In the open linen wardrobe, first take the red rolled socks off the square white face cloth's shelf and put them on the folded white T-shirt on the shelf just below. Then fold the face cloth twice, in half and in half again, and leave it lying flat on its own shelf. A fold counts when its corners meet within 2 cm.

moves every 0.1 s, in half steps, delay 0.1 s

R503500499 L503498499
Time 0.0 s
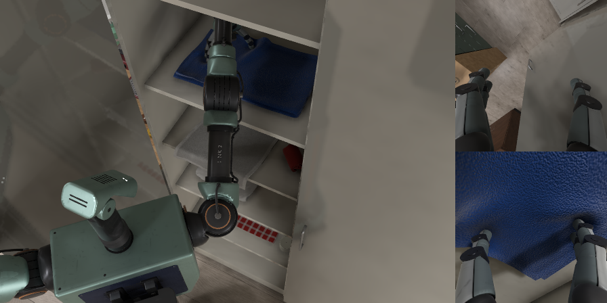C556 R490755521500600500404500472126t500424645i512575646m488575646e486723446 L327784394500600500596500528126t500575645i512426647m488426647e307709319

hold
hold
R502500496t500499500i500501500e499500502 L499496497
R501490498m500501500e499490502 L499486497e501484503
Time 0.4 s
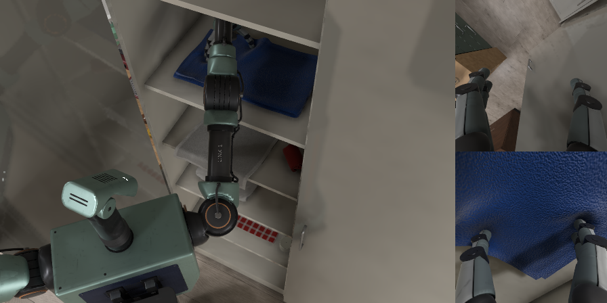C556 R490755521500600500404500472126t500424645i512576646m488576646e486723446 L327784394500600500596500528126t500575645i512426647m488426647e307710319

R501476498i500499500m500499500e499476502 L501472498e503468504
R502466496t500501500e499466502 L501464498e503460504
R503466495i500498501m500498501e499470502 L502466496e501464503
R501478494t500502500e499484502 L501480494e501478503
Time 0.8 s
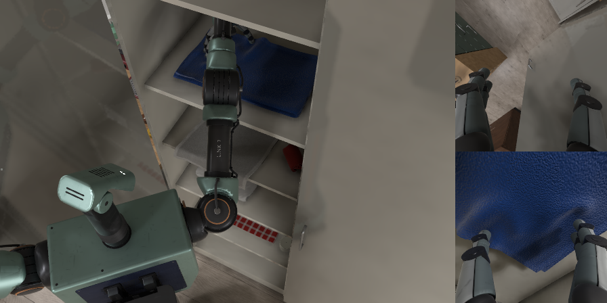C556 R490748522500600500404500472126t500424645i512575646m488575646e486716446 L327776395500600500596500528126t500575645i512426647m488426647e307703319

hold
Ri500499500m500499500
R500500496
L501498498
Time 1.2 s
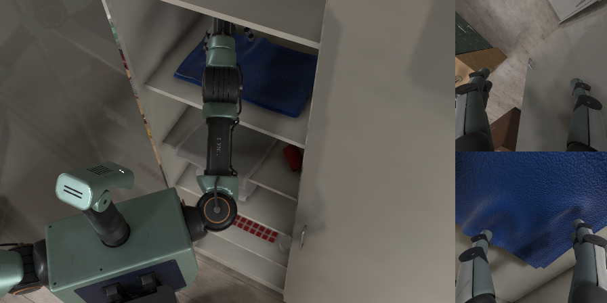C556 R490748522500600500404500472126t500425645i512574647m488574647e485715446 L327776394500600500596500528126t500575645i512426647m488426647e307703319

Rt500502500i500498500m500498500
R508496515511502497500t500506500i500495500m500495500
R513492545526504493500i500495500m500495500e493544521
R499486549531506484500t500505500i500495500m500495500e475570530
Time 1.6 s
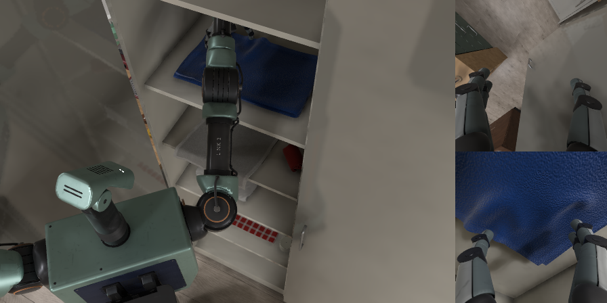C556 R491747527503600509404505474122t500430645i512569647m488569647e485720448 L327776394500600500596500528126t500575645i512426647m488426647e307702319

R477480535527510474500t500501501i500499500m500499500
R460474524527512467500t500506502i500495501m500495501
R453470516527514467500t500501500i500501500m500500499
R446468503531514471500t500505501i500496501m500496501
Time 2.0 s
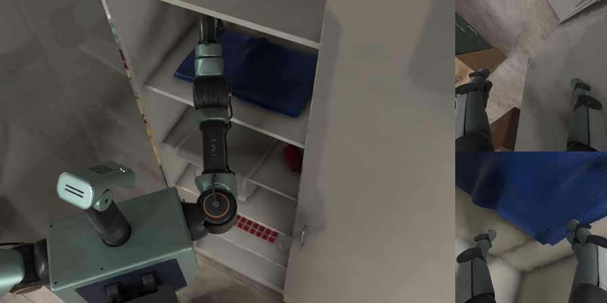C556 R483741535529591530406533488114t500434646i512566647m488566647e474733453 L327776395500600500596500528126t500575645i512426647m488426647e307702319

R442464494535516476500t500498499i500501500m500501500
R445464489536516478500t500503501i500496501m500497501
R446464478540516485500t500498499i500501499m500500499
R450468462544516494500m500501499
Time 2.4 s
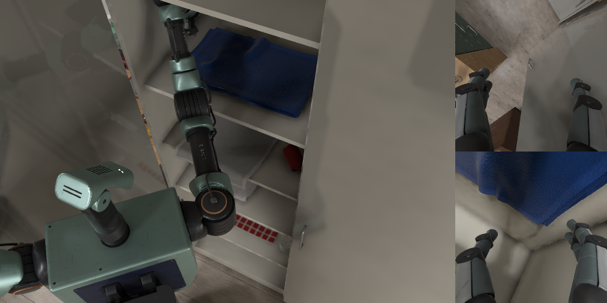C556 R472734533543577547411546507112t500435647i512565648m488564647e460747453 L327776394500600500596500528126t500575645i512426647m488426647e307702318

R456468450546514502500
R473472440544512512500
R484476431544510519500
R495482427543506525500
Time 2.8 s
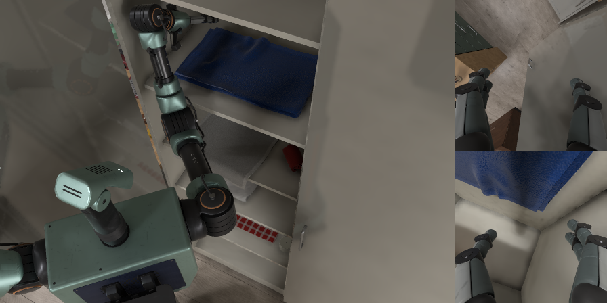C556 R464728521544560567410532530116t500433646i512566647m488566646e450764449 L327776394500600500596500528126t500575645i512426647m488426647e307702319

R504490428541500533500
R508496429542496540500
R493508435542490549500
R474520441540484557500
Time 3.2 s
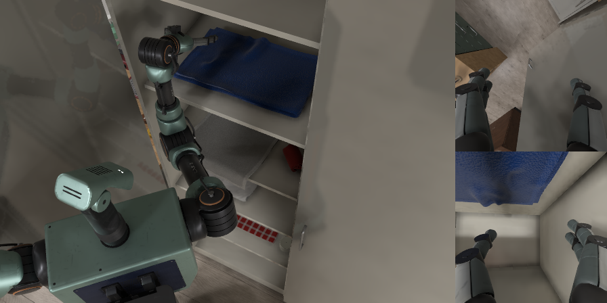C556 R463728506525546585405494531116t500433646i512566647m488566646e449779444 L327776394500600500596500528126t500575645i512426647m488426647e307702319

R452524450534478565500
R437518460526472568500
R430500461520468569500
R427482459517466572500
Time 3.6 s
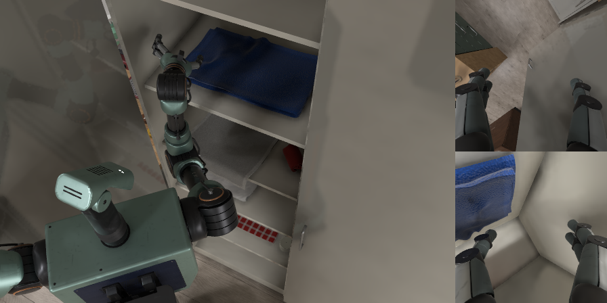C556 R449731497488529595418443507116t500433646i512566647m488566646e452792439 L327776394500600500596500528126t500575645i512426647m488426647e307702319

R431470455514464568500
R434466450510460566500
R433482447501456564500
R436512446489450560500
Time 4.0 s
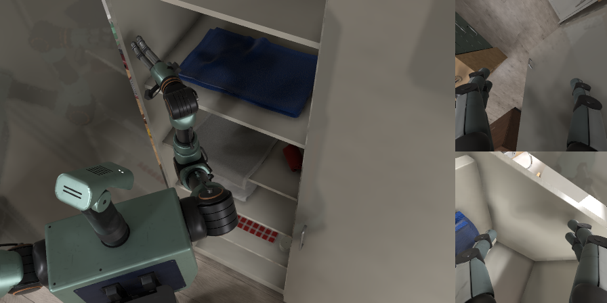C556 R432725486452508587458411484116t500433646i512567647m488566646e458800436 L327776394500600500596500528126t500575645i512426647m488426647e307702319

R445564455475452548500
R456610463463456537500
R470632471456466529500
R483644473447474524500
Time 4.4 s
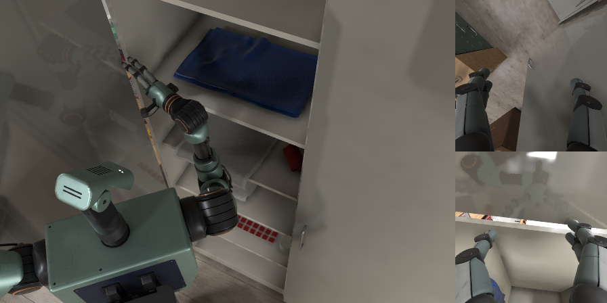C556 R421746478426508567490400501116t500433646i512567647m488566646e479817422 L327776394500600500596500528126t500575645i512426647m488426647e307702319

R493646474442486524500
R505642478440498525500
R516636486436512527500
R526620498438528528500
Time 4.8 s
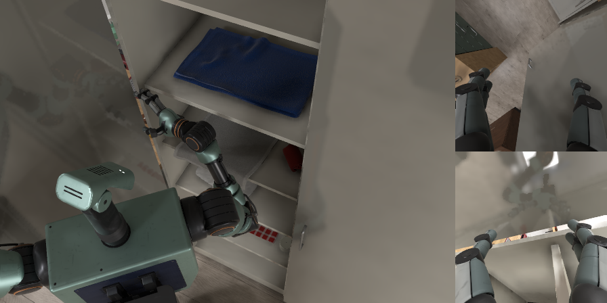C556 R423781473423522559514414550116t500433646i512567647m488566646e496827399 L327776394500600500596500528126t500575645i512426647m488426647e307702319

R536604512442542528500
R545582521450550526500
R555566529455558526500
R565554532461564527500
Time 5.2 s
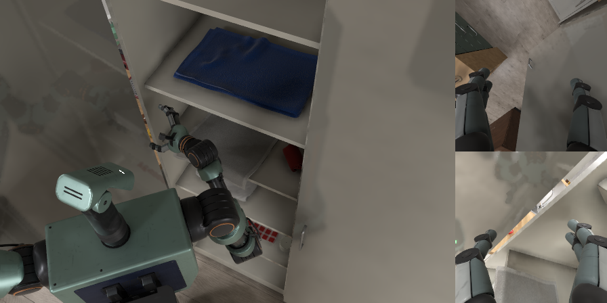C556 R431797478440532573547440564116t500433646i512567647m488566646e493831382 L327776394500600500596500528126t500575645i512426647m488426647e307702319

R575542530467566528500
R582532525472570528500
R587522519479570527500
R590516513483572527500
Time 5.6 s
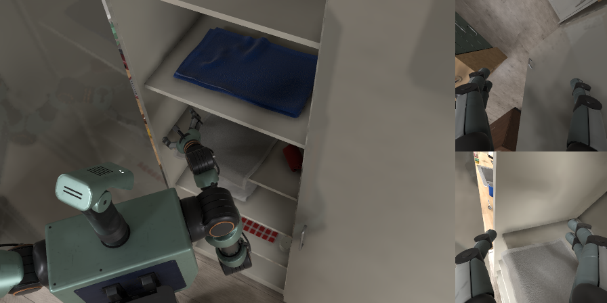C556 R449805484473540588585466541116t500433646i512567647m488566646e485832375 L327776394500600500596500528126t500575645i512426647m488426647e307702319

R595510505487574529500
R595508496492574528500
R600506485496578525500
R601504472499578524500
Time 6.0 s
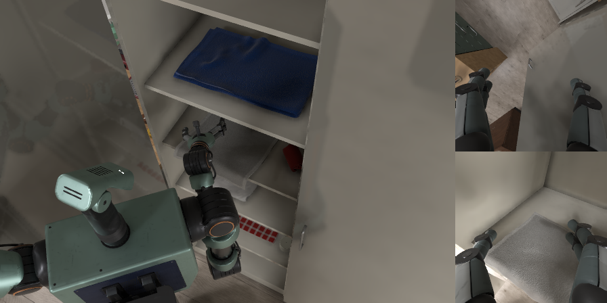C556 R470808484514545588599488491116t500433646i512567647m488566646e476833372 L327776394500600500596500528126t500575645i512426647m488426647e307702319

R600502455502578522500
R594502450504574518500
R559500465503548508500
R525498486501520503500
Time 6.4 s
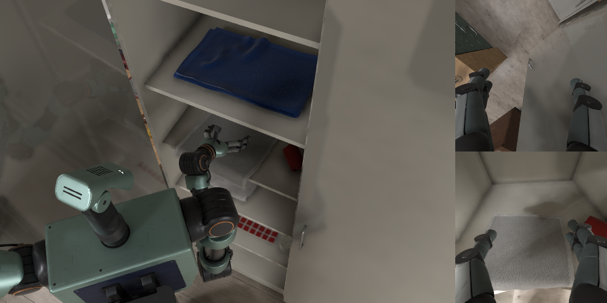C556 R488809475548547574584500446116t500433646i512567647m488566646e471832371 L327776394500600500596500528126t500575645i512426647m488426647e307702319

hold
hold
hold
hold
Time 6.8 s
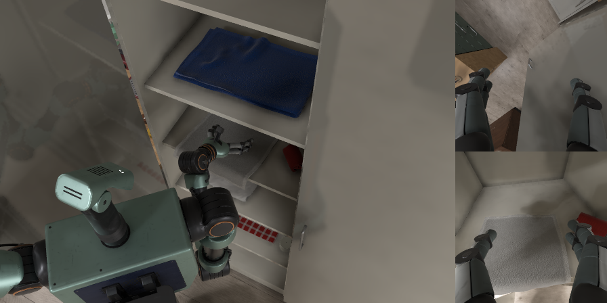C556 R489809475549547573583500444116t500433646i512567647m488566646e470832372 L327776394500600500596500528126t500575645i512426647m488426647e307702319

R502496496
R505496496
hold
hold
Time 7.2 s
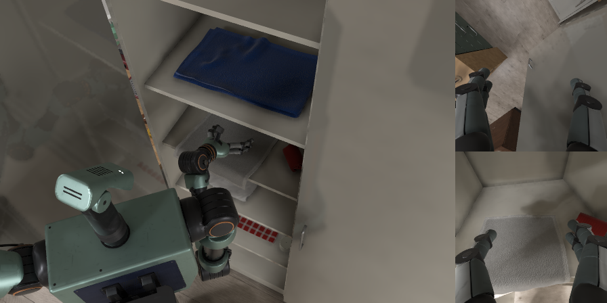C556 R489808474549547573583500444116t500433646i512567647m488566646e471832372 L327776394500600500596500528126t500575645i512426647m488426647e307702319

hold
R543520482497526494500t500502500i500498500m500498500
R583542467496552487500t500507501i500495501m500494501
R597552458497562480500t500502501i500498501m500498501
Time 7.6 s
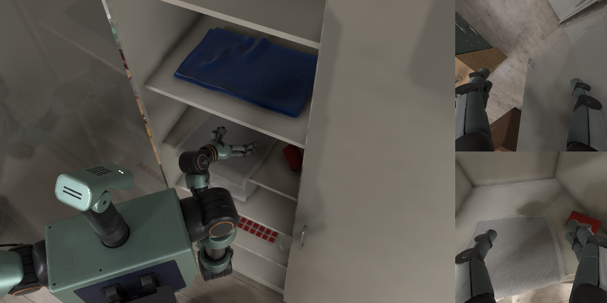C556 R501814470569544558567494426110t500437646i512564647m488563647e476833372 L327776394500600500596500528126t500575645i512426647m488426647e307702319

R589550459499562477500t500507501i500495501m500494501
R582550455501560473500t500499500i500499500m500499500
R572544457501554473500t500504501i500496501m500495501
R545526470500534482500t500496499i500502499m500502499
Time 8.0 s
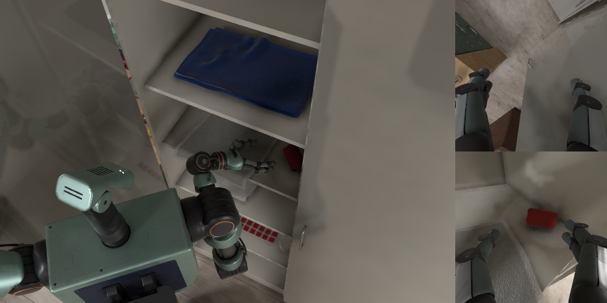C556 R517824461592530526532485406105t500438647i512562647m488560647e487832374 L327776394500600500596500528126t500575645i512426647m488426647e307702319

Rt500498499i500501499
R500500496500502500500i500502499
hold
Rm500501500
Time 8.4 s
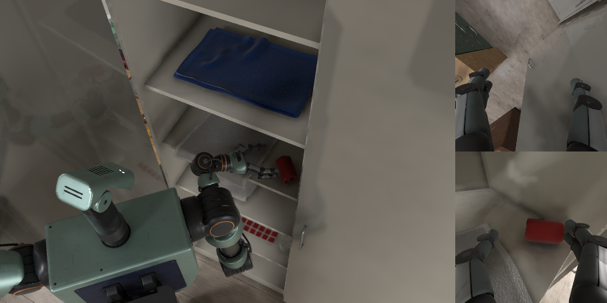C556 R518825459594527522526485405109t500437646i512563647m488562646e488832375 L327776394500600500596500528126t500575645i512426647m488426647e307702319

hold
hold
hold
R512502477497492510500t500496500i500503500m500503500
